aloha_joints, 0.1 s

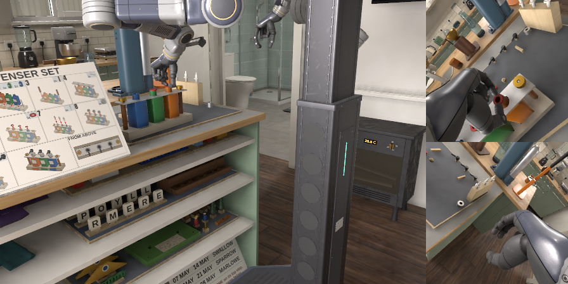R joints 92 70 -57 113 84 -90 -2, 387 -375 1146, 0 0 -100, 97 26 0, 34, tips 15 22 124, 24 72 126, 6 71 125, -10 40 66, -21 39 59. L joints 44 90 -105 121 39 -67 81, 456 112 1025, 8 2 -100, -98 17 -8, 9, tips 18 -30 106, 18 -62 108, 6 -44 65, -10 -41 57, -22 -41 52. Torso joints 663. Base. Camera -580 916 1247, 67 -67 -32, -71 -70 -3
[0.775, 1.562, -1.832, 2.104, 0.684, -1.170, 1.406, 0.09, 0.018, -0.030, 0.106, 0.018, -0.062, 0.108, 0.006, -0.044, 0.065, -0.010, -0.041, 0.057, -0.022, -0.041, 0.052, 1.612, 1.218, -0.994, 1.975, 1.458, -1.575, -0.043, 0.36, 0.015, 0.022, 0.124, 0.024, 0.072, 0.126, 0.006, 0.071, 0.125, -0.010, 0.040, 0.066, -0.021, 0.039, 0.059, 0.663, 0.000, 0.000, 0.000]

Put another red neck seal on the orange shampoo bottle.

[0.775, 1.579, -1.809, 2.111, 0.712, -1.180, 1.398, 0.15, 0.017, -0.025, 0.108, 0.017, -0.067, 0.108, 0.006, -0.044, 0.064, -0.010, -0.041, 0.058, -0.022, -0.041, 0.052, 1.613, 1.218, -0.994, 1.975, 1.458, -1.575, -0.043, 0.36, 0.015, 0.022, 0.124, 0.024, 0.072, 0.126, 0.006, 0.071, 0.125, -0.010, 0.040, 0.066, -0.021, 0.039, 0.058, 0.663, 0.000, 0.000, -0.001]
